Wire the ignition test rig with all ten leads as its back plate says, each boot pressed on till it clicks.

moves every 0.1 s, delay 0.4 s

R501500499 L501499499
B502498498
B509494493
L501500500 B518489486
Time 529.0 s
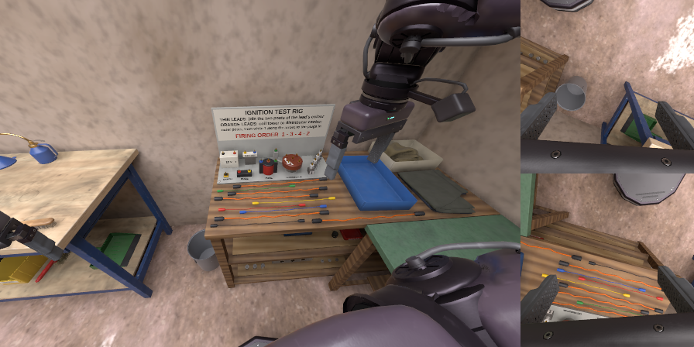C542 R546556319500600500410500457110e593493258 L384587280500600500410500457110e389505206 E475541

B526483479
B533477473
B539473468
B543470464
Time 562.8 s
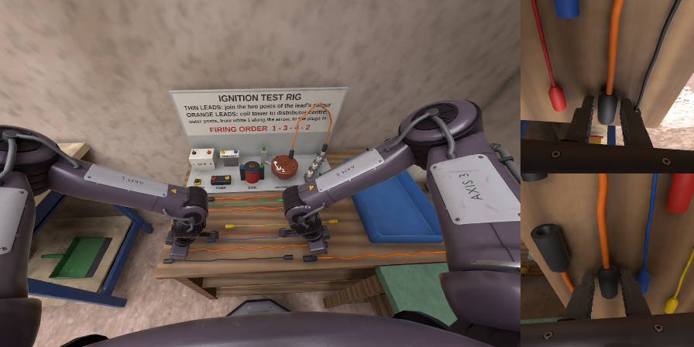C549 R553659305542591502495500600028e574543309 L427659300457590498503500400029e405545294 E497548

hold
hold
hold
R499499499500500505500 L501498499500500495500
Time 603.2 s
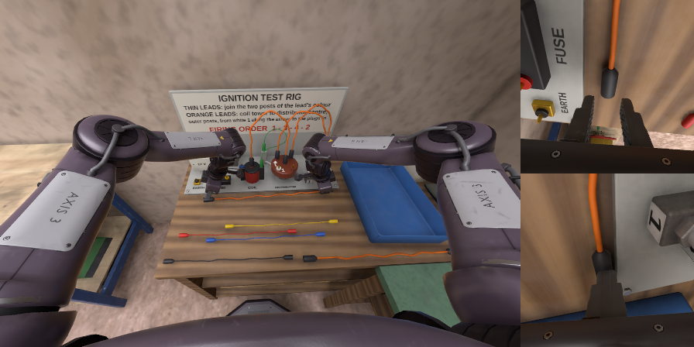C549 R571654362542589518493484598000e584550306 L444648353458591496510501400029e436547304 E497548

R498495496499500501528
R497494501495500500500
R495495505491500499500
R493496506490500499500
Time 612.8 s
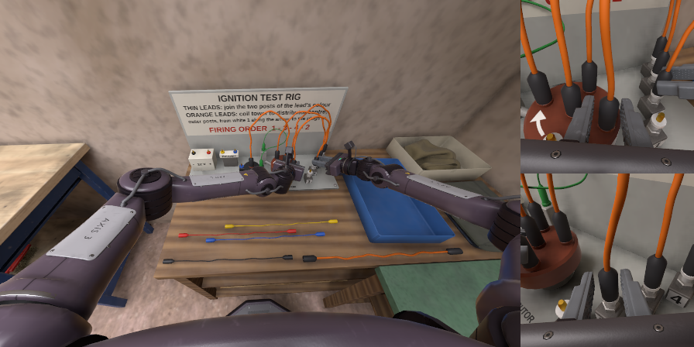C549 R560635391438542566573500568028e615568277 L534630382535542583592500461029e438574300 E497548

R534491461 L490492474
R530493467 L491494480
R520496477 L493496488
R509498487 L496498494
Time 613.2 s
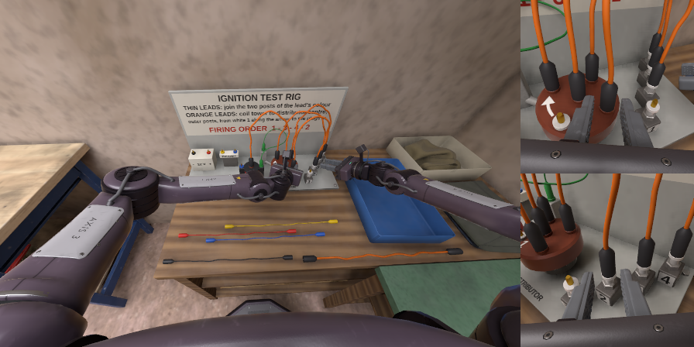C549 R571633380438542566573500568028e622564266 L530627373535542584592500461029e430572300 E497548

hold
R500499499
hold
hold
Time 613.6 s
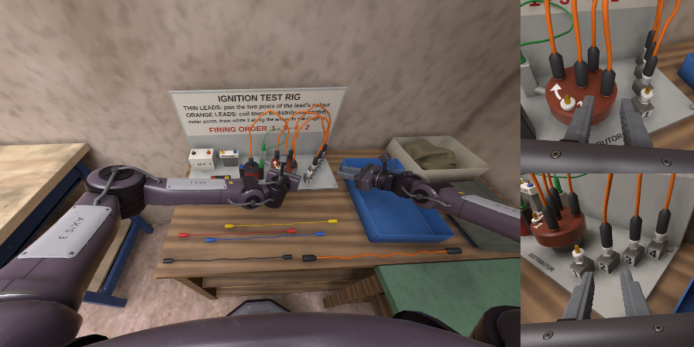C549 R581631370438542566573500568028e626559257 L527626367535542584592500461029e425571300 E497548

hold
B500499498
B501497490
B502493478
B503488464
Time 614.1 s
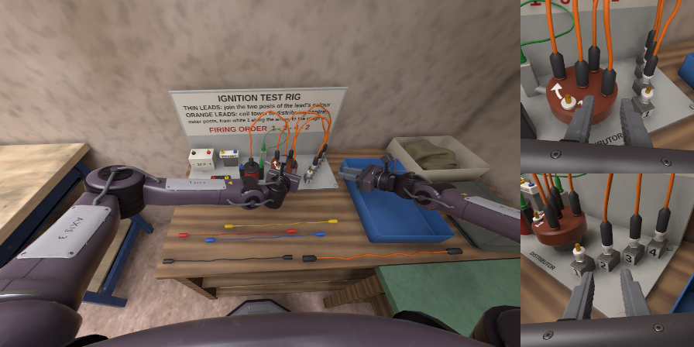C549 R581631369438542566573500568028e626559256 L527626367535542584592500461029e425571300 E497548

B504483451
B504479441
B504477434
B505476430
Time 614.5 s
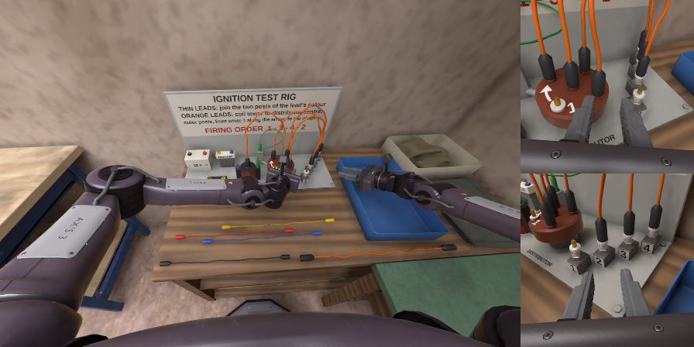C549 R582630370438542566573500568028e629559255 L528626367535542584592500461029e429571301 E497548

B505476429
B504476430
B504477433
B504480440
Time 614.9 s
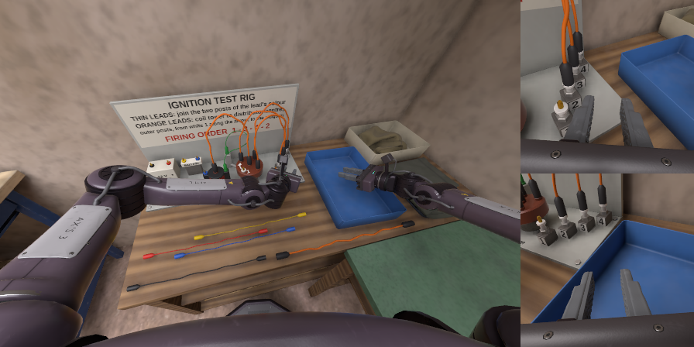C549 R581631369438542566573500568028e629559253 L528626367535542583592500461029e429571302 E497548

B504483449
L497499499 B503487461
B502491473
B501496488
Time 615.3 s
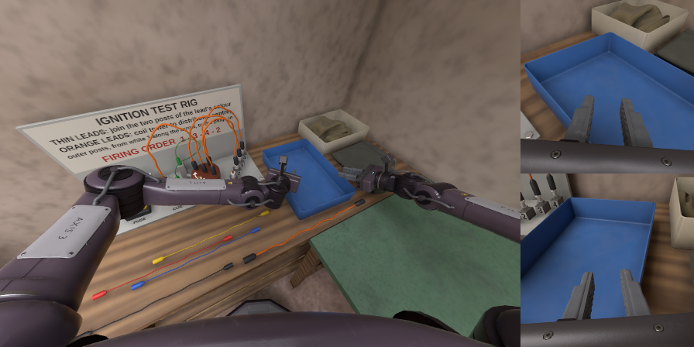C549 R581631369438542566573500568028e628559254 L527626367535542584592500461029e428571301 E497548

hold
hold
hold
hold
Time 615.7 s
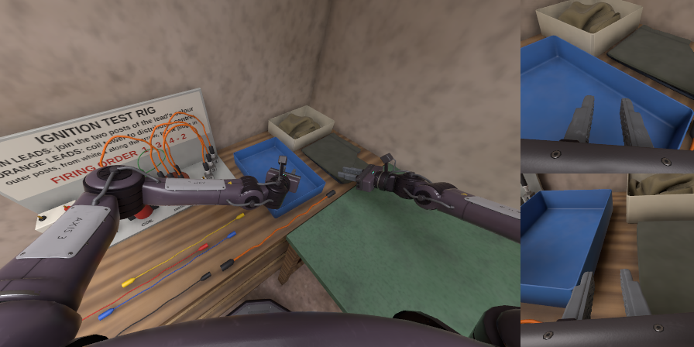C549 R580631369438542566573500568028e625559256 L527626367535542584592500461029e424571300 E497548

hold
hold
hold
hold
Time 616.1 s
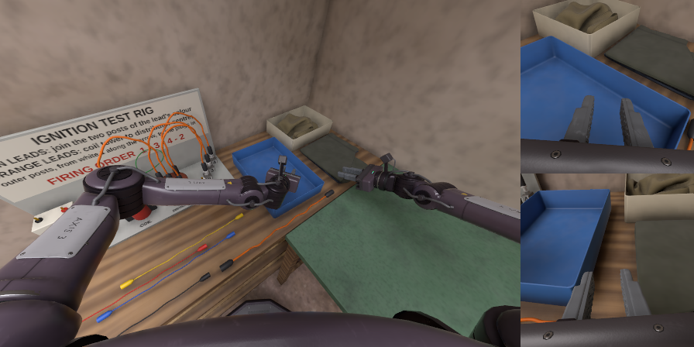C549 R581631370438542566573500568028e627559256 L527626367535542584592500461029e426571300 E497548

R498499497500498496500 L495500494498501502500
R498500496500495492500 L491501487495502504500
R496500493500492486500 L485503478491503507500
R495501491499489481500 L480505471488504510500
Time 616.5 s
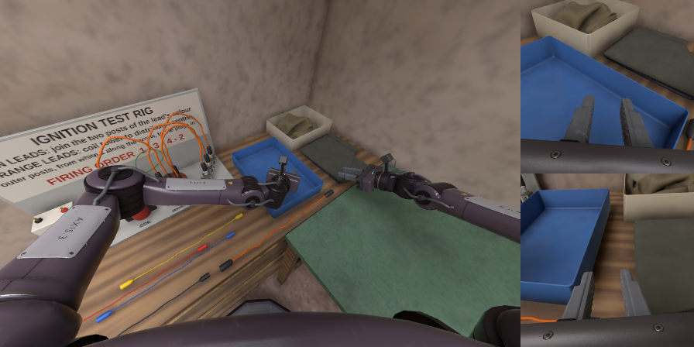C549 R581631369438542566573500568028e626559256 L527626367535542584592500461029e425571300 E497548

R495501490499487479500 L477505468486505511500
R495502490499486478500 L476505466485505511500
R496502491499486478500 L475505465485505512500
R497501491499487478500 L475505465485505513500
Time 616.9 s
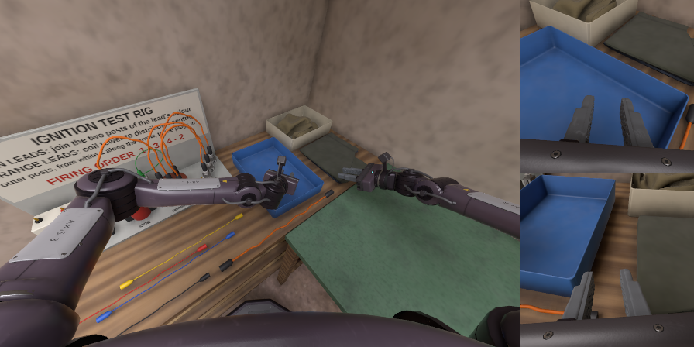C549 R580631367440552560565489575028e626557256 L523627360534553577590504457029e418574297 E497548

R497501490499487477500 L475505466485505512500
R497501490499486477500 L476504465485505512500e506487507
R497501491499486478500 L474504465485504513500e506473512
R497501491499487478500 L474504464485504513500e504468512
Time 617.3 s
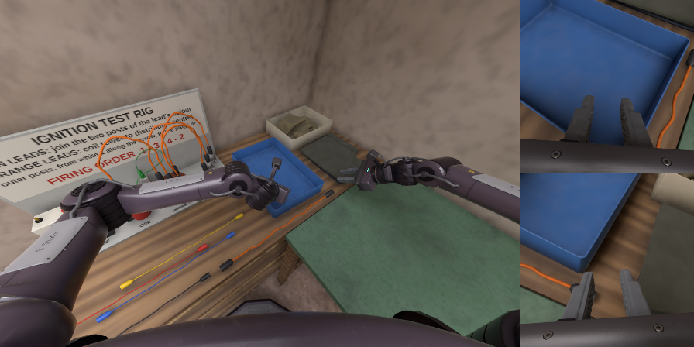C549 R579632364449572548542472586028e626556260 L513629345529574561585509449029e416578294 E497548

R498500491499487477500 L475504464485505512500e503463510
R497499491499487477500 L475503464485505512500e504458509
R498499491499487478500 L473503464484505513500e506459507
R498499492499487478500 L473503464484505513500e507465505
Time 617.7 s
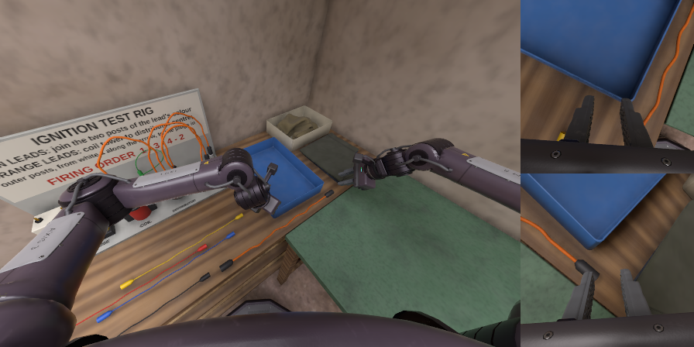C549 R578633360468587538511463592028e624554265 L502631330518590541579512440029e417569298 E497548

R498501494499487479500 L474504465485505512500
R498505496500488480500 L475507466485505512500e510477503
R496511499500490483500 L477513467484505512500e516478504
R495516503499492485500 L479518470485505512500e522485504
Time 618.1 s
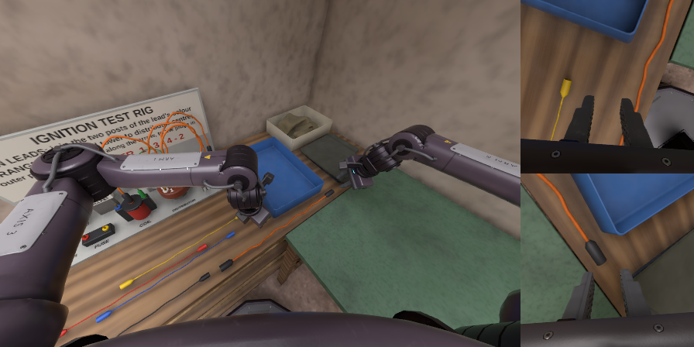C549 R578633357492594533479466592028e620552272 L491633315502598518572511432029e418552300 E497548

R496520505499493487500e481505524 L479521472485505512500e525491504
R495520506500493489500 L480520474486505512500e526493505
R495516505500494491500 L483517477488505509500e526495503
R496513502500496492500 L487513482491503507500e521497502
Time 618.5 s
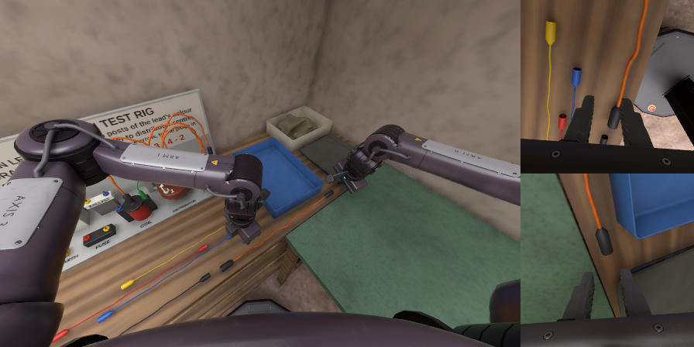C549 R577638356513593533455476586028e615553282 L481638301485599496565507424029e424544302 E497548

R498506501 L492507490495501504500e514497501
R498501500500499499500 L497502496498501501500e508495500
L499500498e505497499
L499500498500500500500
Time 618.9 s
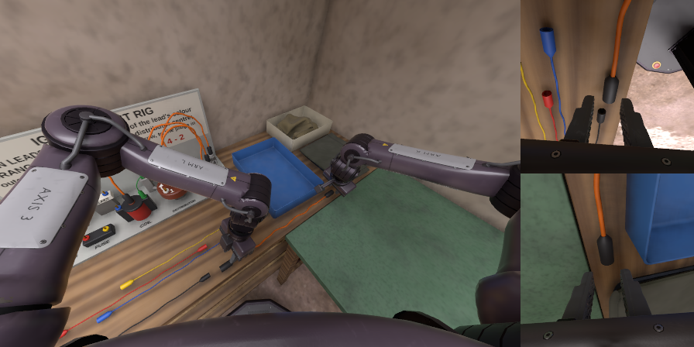C549 R575646359525591534444485581028e608554289 L473646290468592478558501419029e435541303 E497548

hold
hold
hold
hold
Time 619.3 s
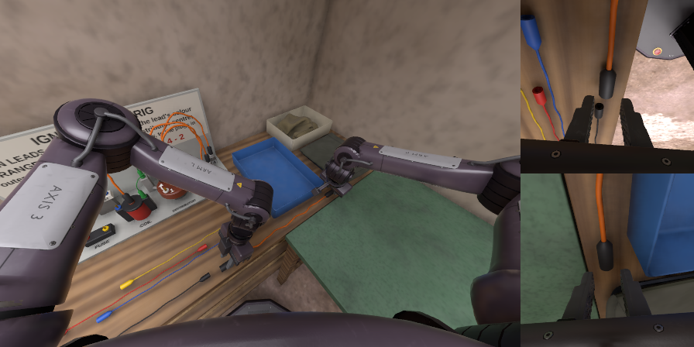C549 R575646359527590535442486580028e607554290 L472647288466591476558500418029e437539303 E497548

hold
R499499499
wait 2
R499509501501501499500 L498509499e506501501
R498518502 L497519499500501500500e509505502
R499520501 L497520499e507511502
R499516500 L498517499
R499513499 L499514499501500500500
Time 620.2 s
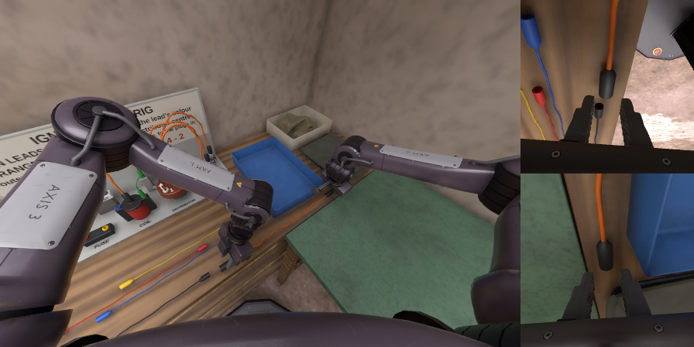C549 R574647359527590535442486580028e606555291 L471648288466591476558500418029e438539303 E497548

R499511499500501500471 L499511499501500500471
R499506498 L499506498
R499502499 L499503499
hold
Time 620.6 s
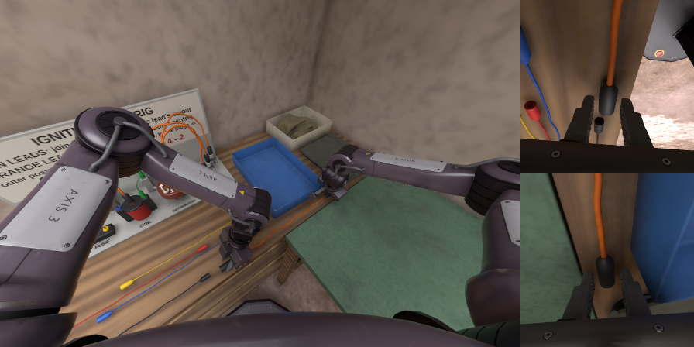C549 R574656360528590535443486581028e604559292 L471657288465591476557500418029e440545304 E497548

hold
hold
hold
hold
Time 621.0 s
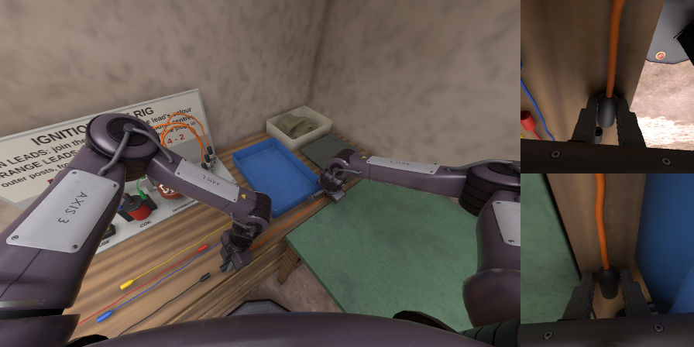C549 R574659360528590534443487581020e604560293 L471659288465591476557500418019e441546305 E497548

R498497500498499504500 L500498500503500497500
R497494499495498508500e507491496 L501495500506500492500
R496490495491497514500e506474498 L503490500509500486500
R495486491488497518500 L506487500512500482500
R493484490486497520500e498462501 L510487500514500479500
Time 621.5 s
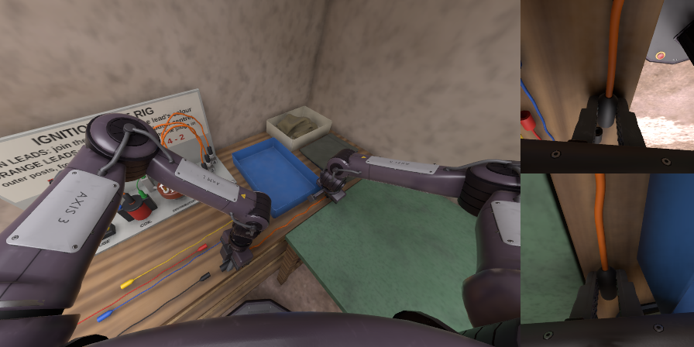C549 R574659360528590534443487581019e604560293 L471659289466591476557500418019e439546305 E497548

R492487488485497521500e491463505 L512488501515500478500
R492487490486497522500e490473505 L512488503515500478500
R492487489486498521500e494488503 L512487505514499480500e451507479
R491483491490503520500e503498497 L512483512514497483500e456513478
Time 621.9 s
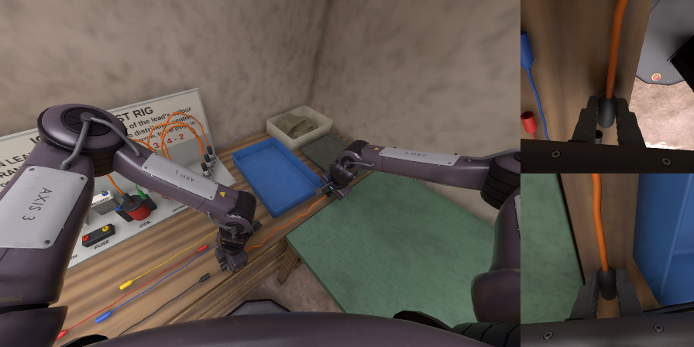C549 R573655358505598520443486581019e606546291 L473655288487599491557500418019e422540301 E497548

R491481493493510519500 L511479518514494486500
R491479495496516517500 L510475523513492489500
R491478498498519516500 L510473527512490490500
R491477499499520516500 L509473530512489491500
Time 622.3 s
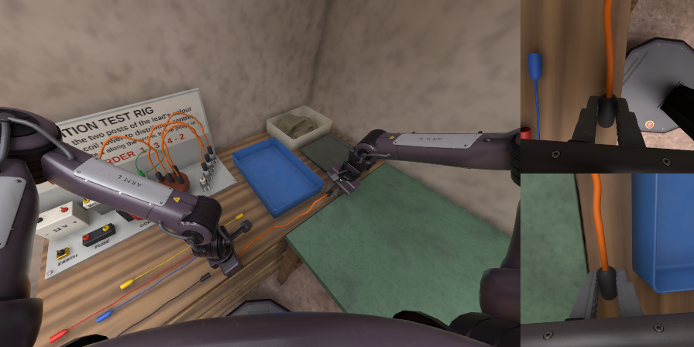C549 R570649354473596500446485582019e605538291 L479649291518597514558501419019e402541292 E497548

R491477499499521516500e523517470 L508472530512489491500
R491477501499521516500e521518470 L508472530512489491500
R493477501499521516500 L508472530512489491500
R491477501500521515500 L509474531512489492500
